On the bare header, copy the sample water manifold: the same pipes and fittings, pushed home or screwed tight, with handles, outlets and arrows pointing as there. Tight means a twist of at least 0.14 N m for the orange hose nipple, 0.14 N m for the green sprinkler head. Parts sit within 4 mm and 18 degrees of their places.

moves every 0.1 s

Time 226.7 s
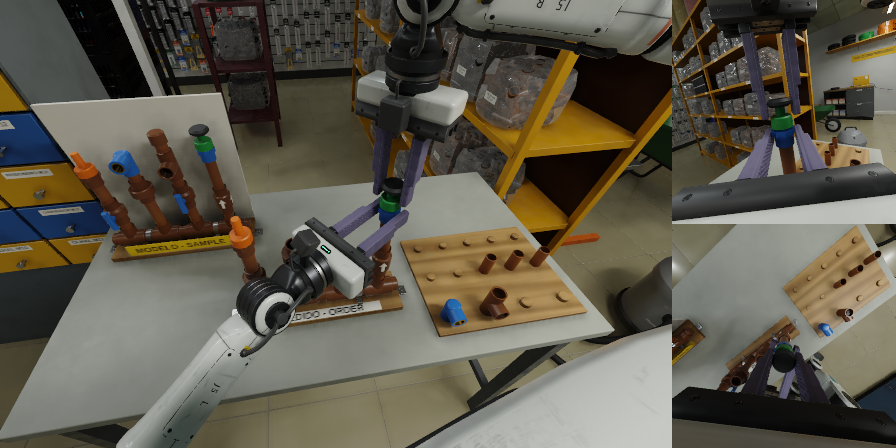C545 R519582341500600500574500432039e589520315 L521590344570500571571500430038e432608237 E476545

R500500500500545501500
R500500500501535501500
R500500500501520500500
hold
hold
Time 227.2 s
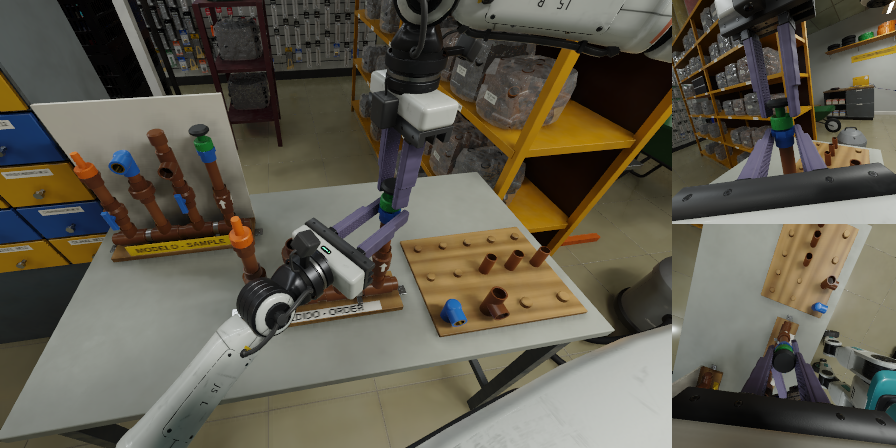C545 R519582341500600500538500408039e589519315 L521590344571500571571500429038e432608236 E476545

hold
R500500501500500501515
hold
hold
hold
hold
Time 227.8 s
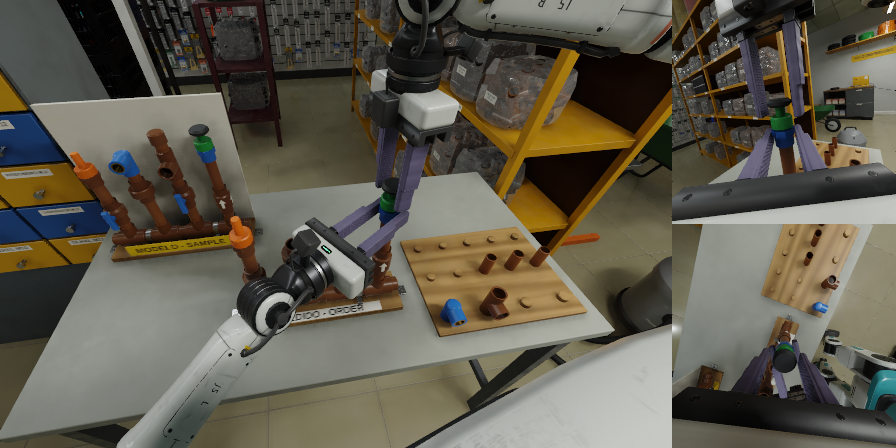C545 R519582342500600500538500408054e589519315 L522590344571500571571500429038e432608236 E476545

hold
R500500499500492500500
R500500499500478499500e499498500
R500500500500464499500
R500500500500454500500
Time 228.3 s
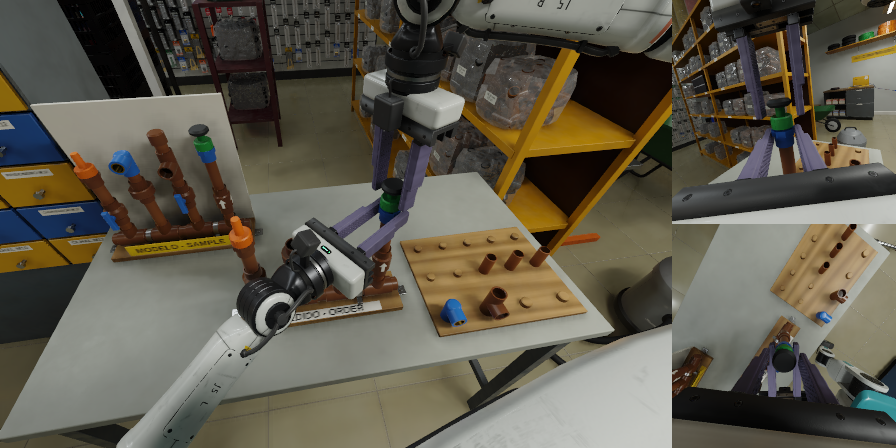C545 R519582341500600500566500425054e589519315 L521590344571500571571500429038e432608236 E476545

R500501500500449500500
R500500500500448500500e501504501
R500500500500447500500
R500500500500447500500
R500500500500447500500e501502500
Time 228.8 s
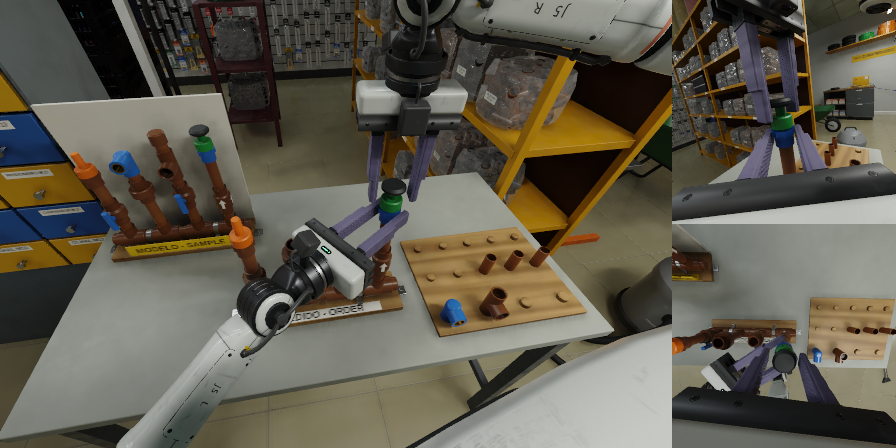C545 R519582341500600500599500515054e589522316 L521590344571500571571500429038e432608236 E476545

R500500500500448500500
R500500500500448500500
R500500500500447500500
R500500500500447500500e501502500
R500500500500447500500
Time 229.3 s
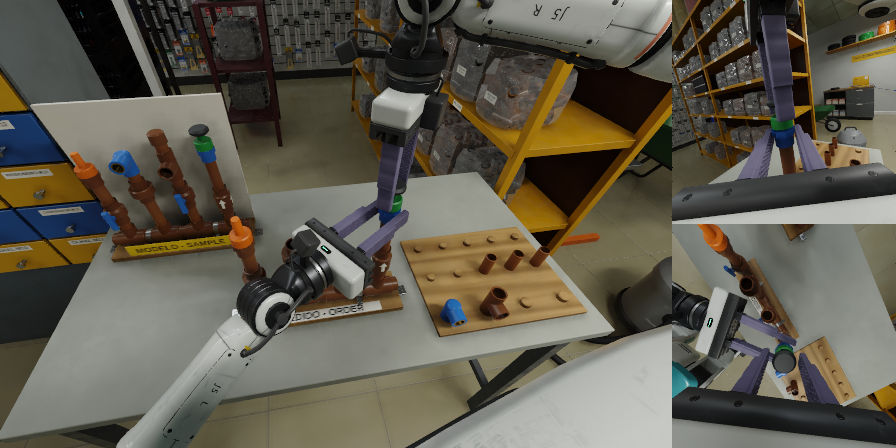C545 R519582341500600500539500592054e589524316 L521590344571500571571500429038e432608236 E476545

R500500500500447500500
R500501500500447500500
R500500500500448500500e500503501
R500500500500448500500
R500500500501447500500
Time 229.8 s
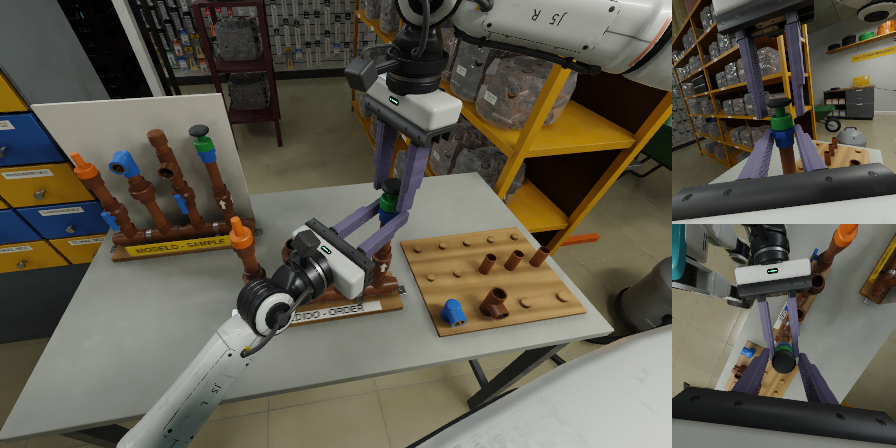C545 R519582341500600500442500582054e589526317 L521590344571500571571500429038e432608236 E476545

R500500500500447500500e500501500
R500500500500447499500
R500500500500447499500
R500500500500447500500
R500500500500448500500
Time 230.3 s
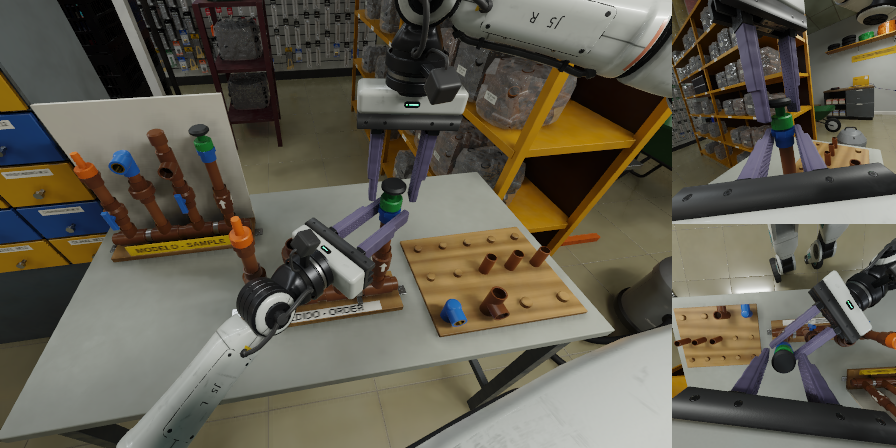C545 R519582341500600500400500493054e589528318 L521590344571500571571500429038e432608236 E476545

R500500500500452500500e500500500
R500500500500459500500
R500500500501472500500
R500500500500488500500
hold
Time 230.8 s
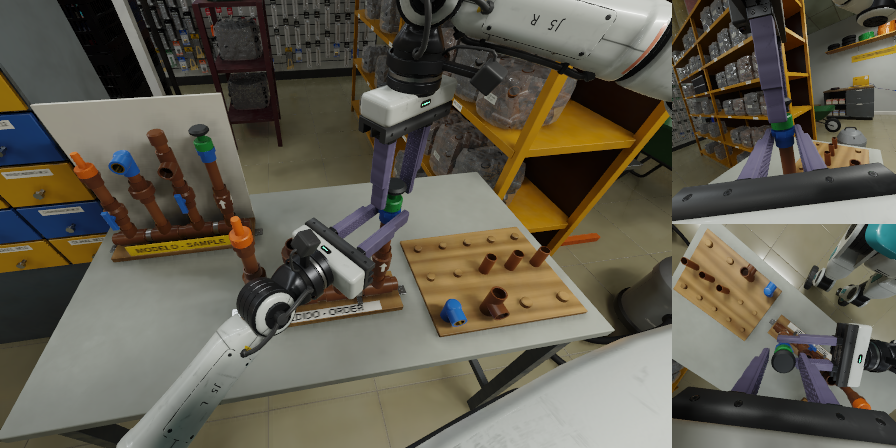C545 R519582341499600500424500435054e589529318 L521590344571500571571500429038e432608236 E476545

hold
R500500500501500499494
hold
R500500500500500500500
hold
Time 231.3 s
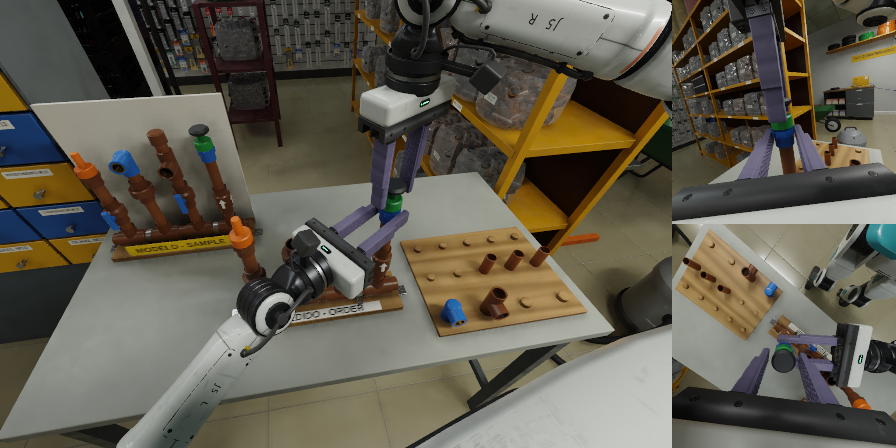C545 R519582341500600501424500435047e589529318 L521590344571500571571500429038e432608236 E476545

R500500500500500500494
hold
R500500500500500500494
hold
R500500500500500500494
hold
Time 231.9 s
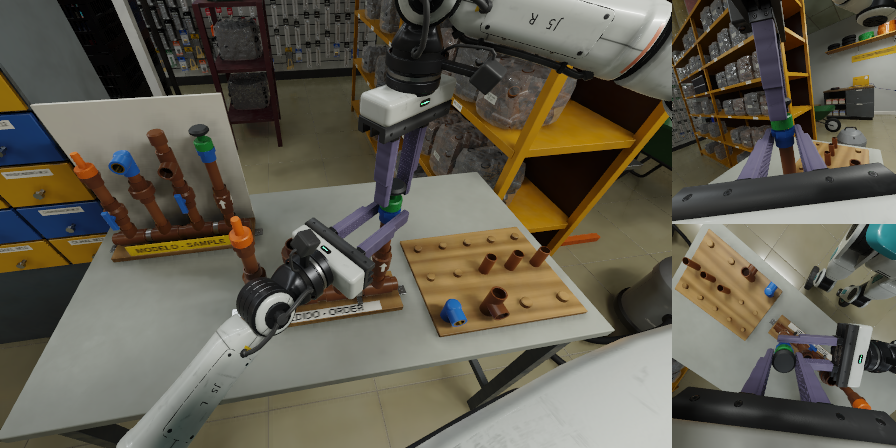C545 R519582341500600501424500435039e589529318 L521590344571500571571500429038e432608236 E476545

R500500500500508500500
R500500500500522500500
R500500500500536501500
R500500500500546501500
R500500500500551500500e500495499
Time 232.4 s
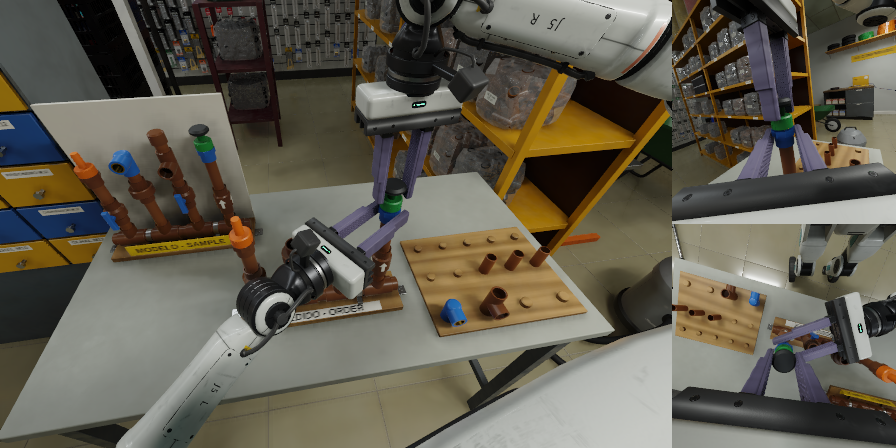C545 R519582341500600501402500480039e589528318 L521590344571500571571500429038e432608236 E476545

R499500500499552500500
R499500500500553501500
R500500500500553501500
R500500500500553501500e502495498
R500500500500553500500
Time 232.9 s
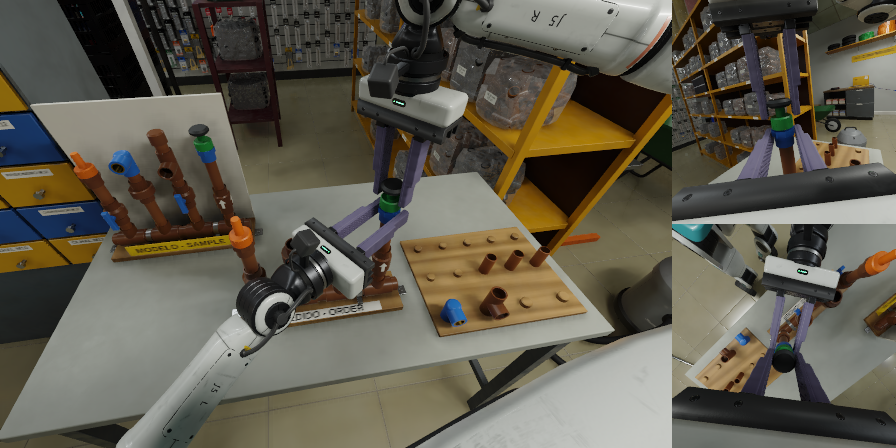C545 R519582341500600501432499573039e589526317 L521590344571500571571500429038e432608236 E476545

R500500500500553500500
R499500500500553501500
R500500500500553501500e501495498
R500500500500552501500
R500500500500552500500
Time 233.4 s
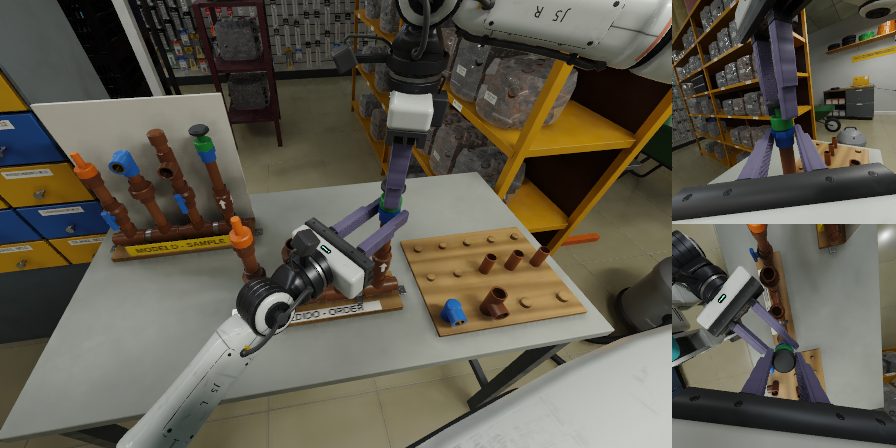C545 R519582341500600501526499596039e589524316 L521590344571500571571500429038e432608236 E476545

R499500500499553500500
R499500500499553501500e500495499
R500500500500553501500
R500500500500553500500
R500500500500553500500
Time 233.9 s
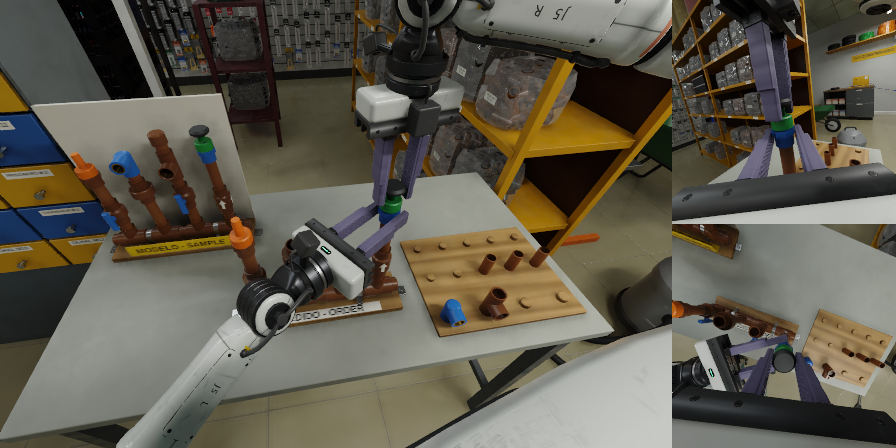C545 R519582341500600500596500528039e589523316 L521591344570500571571500430038e432608236 E476545

R499500500500553500500e500494498
R500500500500553500500
R500500500500553501500
R500500500500553501500
R500500500500548500500e500494498
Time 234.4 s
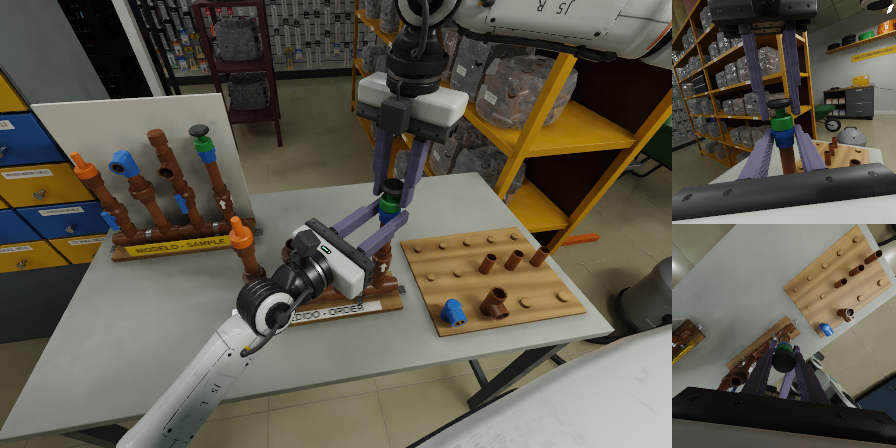C545 R519582341500600500573500432039e589520315 L521590344571500571571500429038e432608236 E476545

R499500500500541500500
R499500500500528500500
R500500500500512500500
hold
R500500500
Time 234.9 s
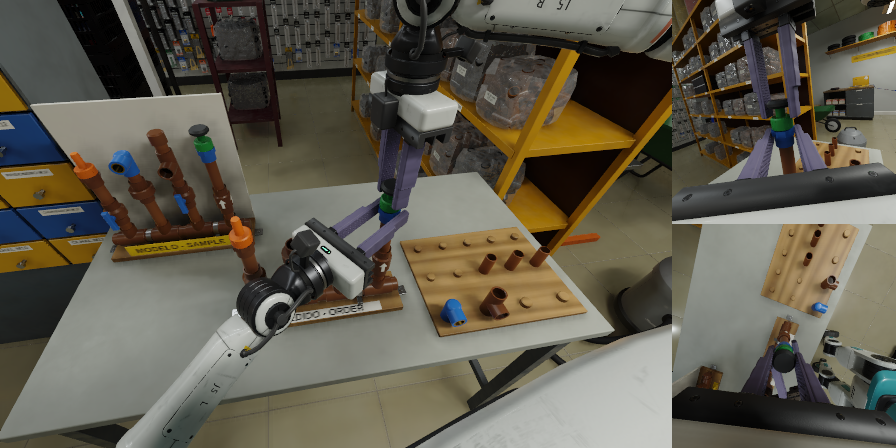C545 R519582341500600500538500408039e589519315 L521590344571500571571500429038e432608236 E476545

hold
R500500500500500500515
hold
hold
hold
R500500500501492500500
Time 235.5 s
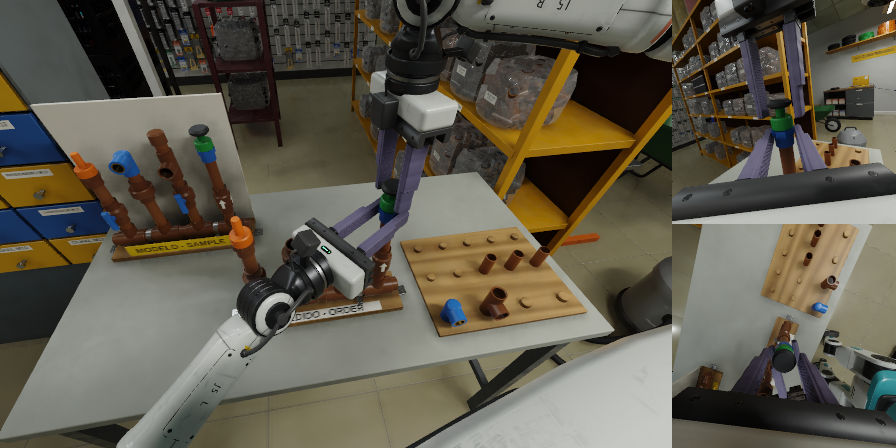C545 R519582341500600500540500408054e589519315 L521590344571500571571500429038e432608236 E476545

R500500500500478500500
R500500500500465500500
R500500501500454500500
R500500500500449500500e501501500
R500500500500448500500
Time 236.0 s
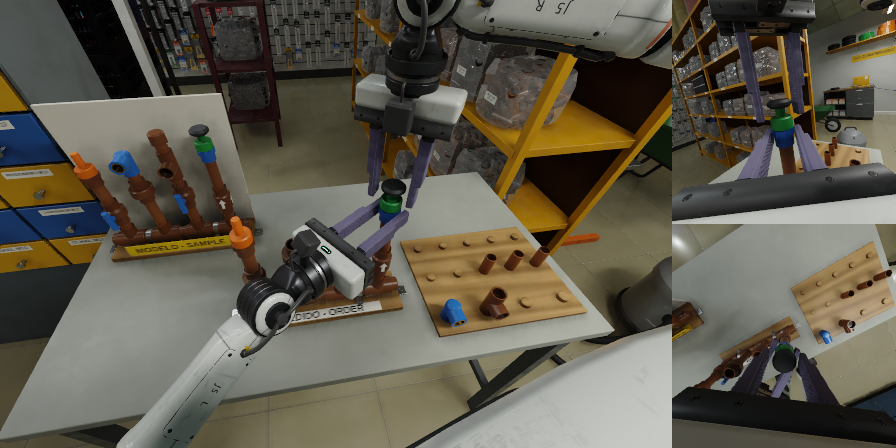C545 R519582341500600500589500455054e589520315 L521590344571500571571500429038e432608236 E476545

R500500500500447500500
R500501500500447500500
R500500500500447500500
R500500500501447500500
R500500500501447500500e501502500
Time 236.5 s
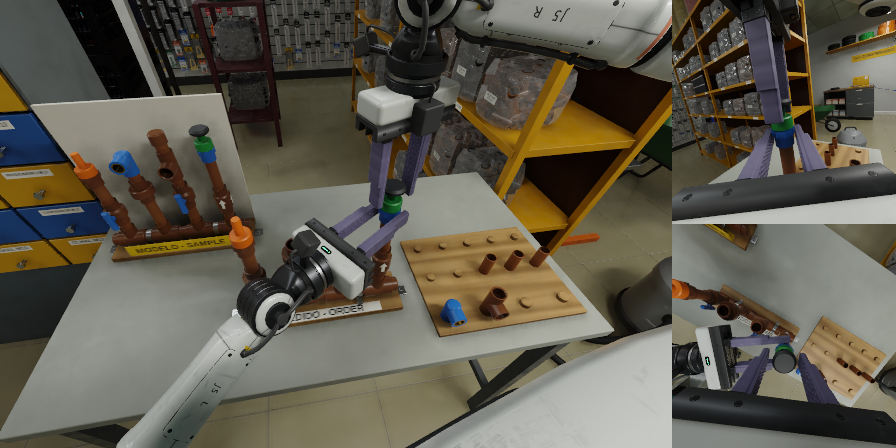C545 R519582341500600501579500561054e589524316 L521590344571500571571500429038e432608236 E476545

R500500500500447500500
R500500500500448500500
R500500500500448500500
R500500500500447499500e499501501
R500500500500447499500
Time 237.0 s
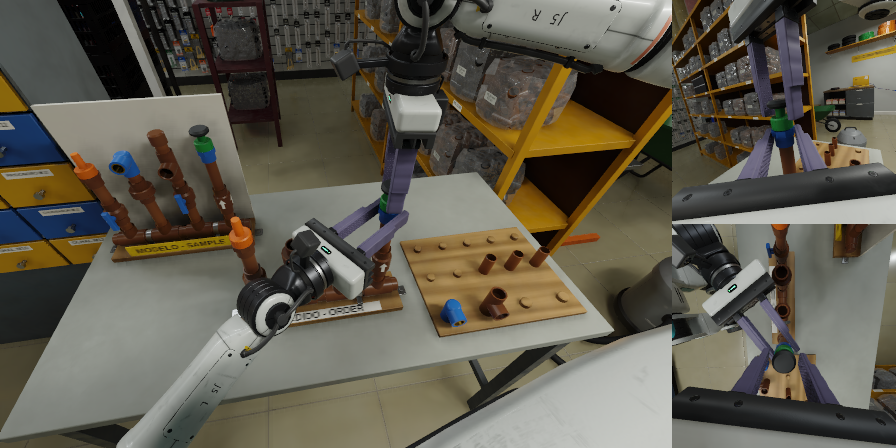C545 R519582341500600500489500599054e589525317 L521591344571500571571500429038e432608236 E476545

R500500500500447500500
R500500500500447500500
R500500500500448500500e500501500
R500500500500448500500
R500500500500447500500
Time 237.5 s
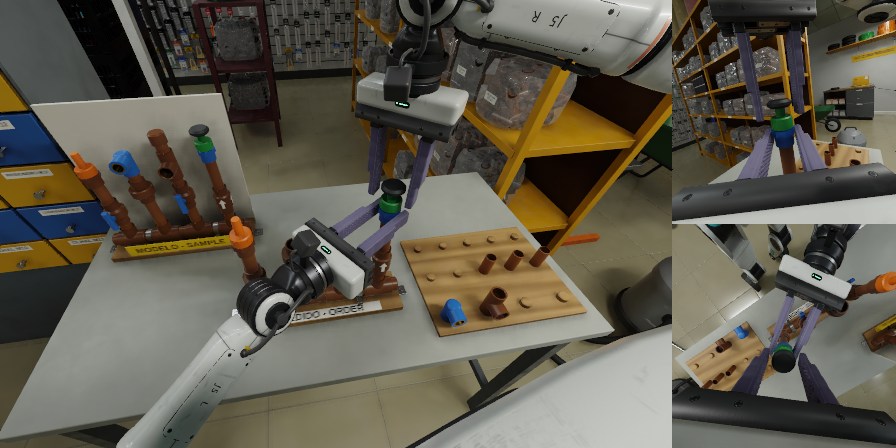C545 R519582341499600500410499543054e589527317 L521590344571500571571500429038e432608236 E476545

R500501500500447499500
R500500500500447499500
R500500500500447500500e500500500
R500500500500452500500
R500499500501459500500
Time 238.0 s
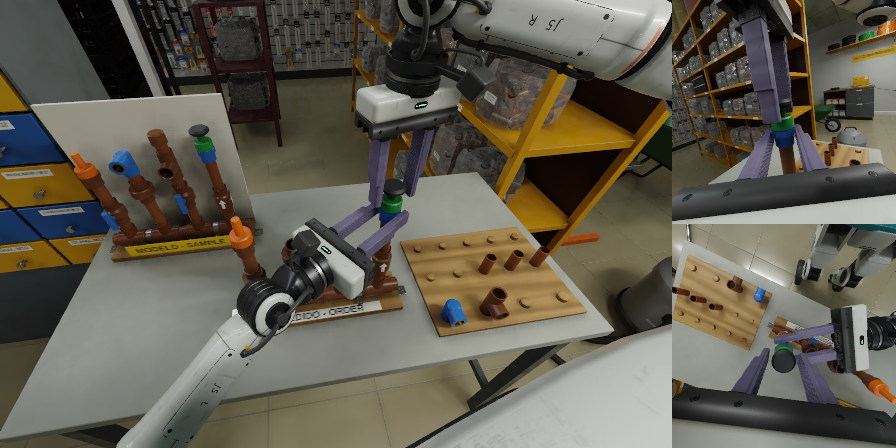C545 R519582341500600500414500450054e589528318 L521590344571500571571500429038e432608236 E476545

R500500500501472500500
R500500500500488500500
hold
hold
R500500500500500500494
hold
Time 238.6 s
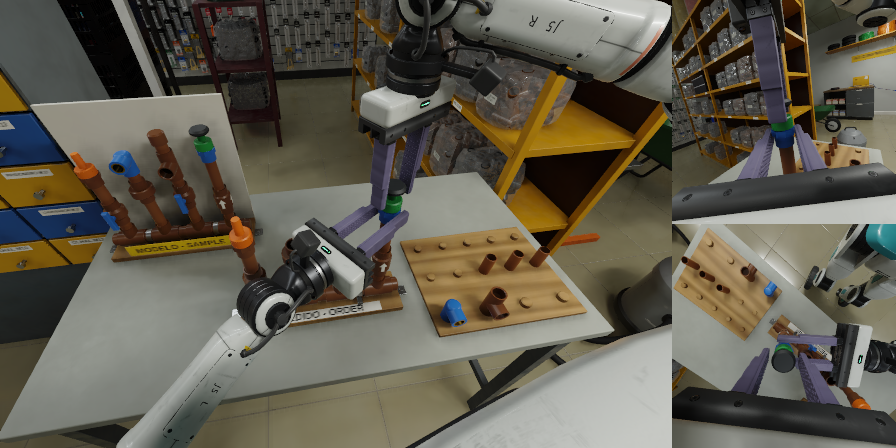C545 R519582341500600500424500435054e589529318 L521590344571500571571500429038e432608236 E476545

hold
R500500500500501500494
hold
R500500500500500500494
hold
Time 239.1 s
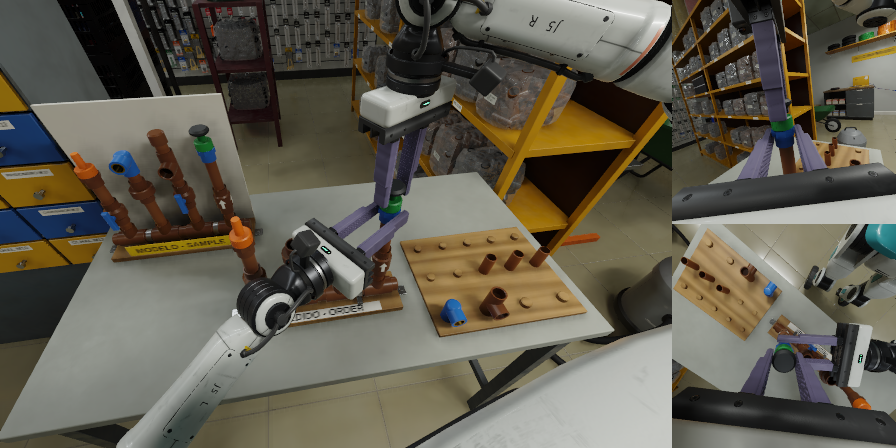C545 R519582341499600500424500435039e589529318 L521590344570500571571500430038e432608236 E476545

R500500500500500500494
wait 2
R500500500500507500500
R500501500500521500500
R500501500500535500500
R500501500500545500500e500495499
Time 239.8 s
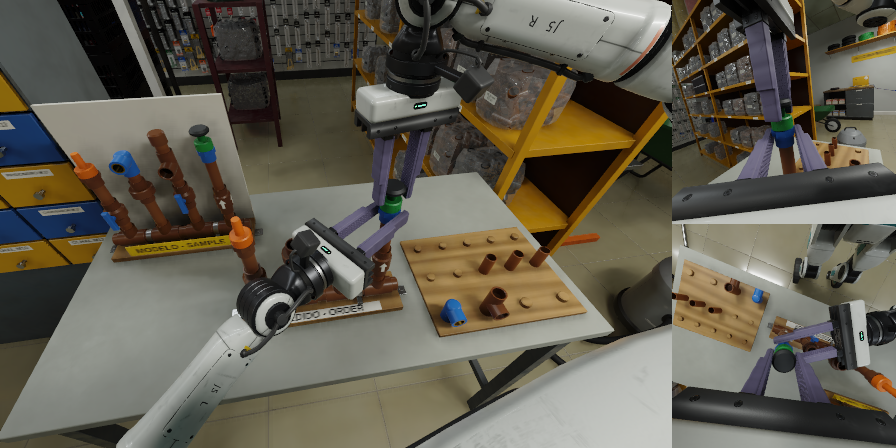C545 R519582341500600501405500470039e589529318 L521590344571500571571500429038e432608236 E476545

R500501500500550500500
R500501500500551500500
R500501500499551500500
R500501500499552501500
R500501500500552500500e502495498
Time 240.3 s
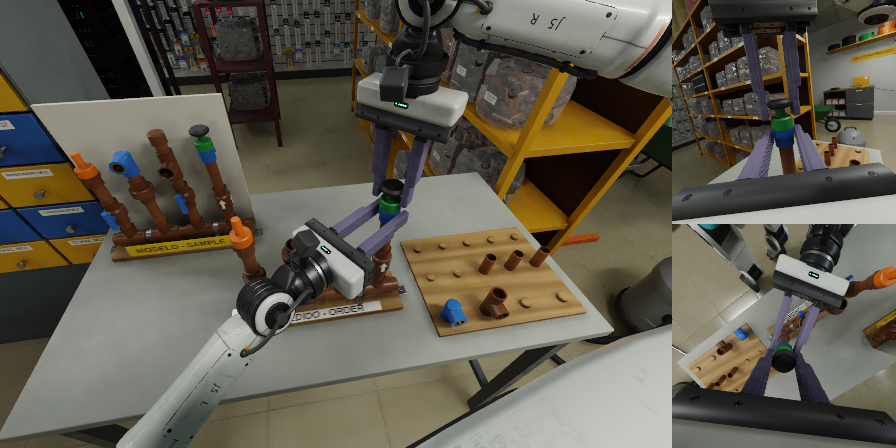C545 R519582341500600501423499563039e589528317 L521590344571500571571500429038e432608236 E476545

R500500500500551500500
R500500500500551500500
R500500500499552500500
R500500500499552501500e500496499
R499500500500551501500
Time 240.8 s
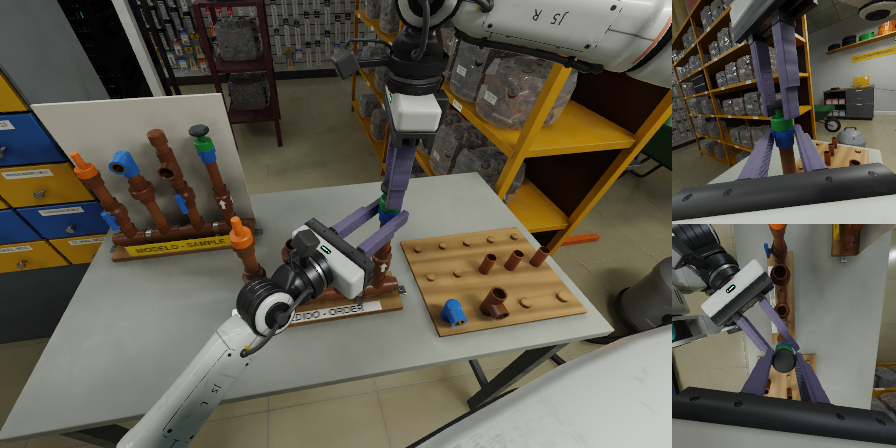C545 R519582341500600500511500599039e589525317 L521590344571500571571500429038e432608236 E476545

R499500500500551500500
R499500500500552500500e500495499
R500500500500552501500
R500500500500551501500
R500500500499552501500
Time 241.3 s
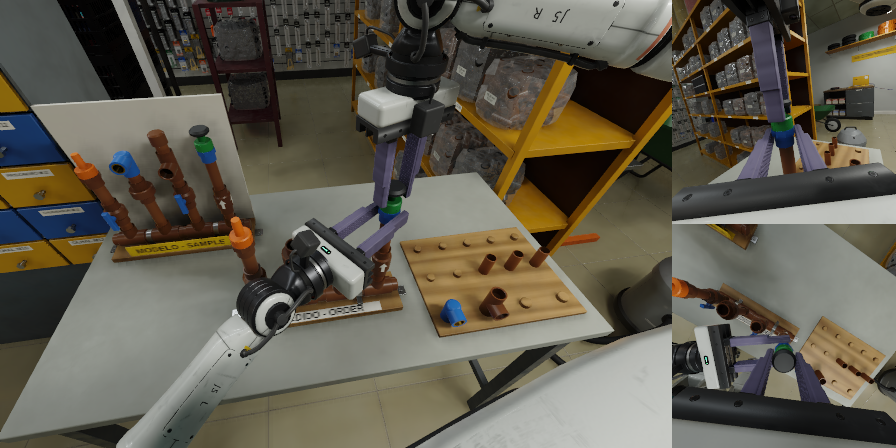C545 R519582341500600501589500545039e589524316 L521591344571500571571500429038e432608236 E476545

R499500500500552501500e500494498
R499500500500552500500
R499501500500552500500
R499501500500552501500 L500500501
R500501500500552501500
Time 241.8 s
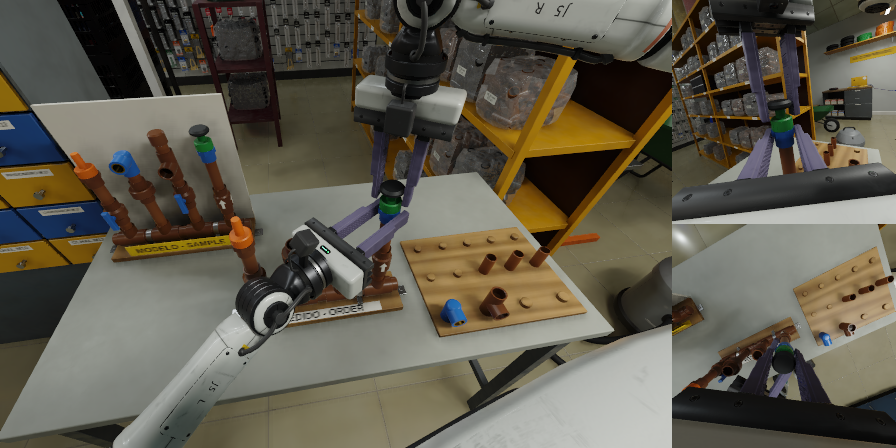C545 R519582341500600501587501450040e589521316 L522590344571500570570500429039e431608237 E476545

R500501500500549500500e500494498
R500500500500541500500
R500500500500529501500
R500500501500514501500
hold
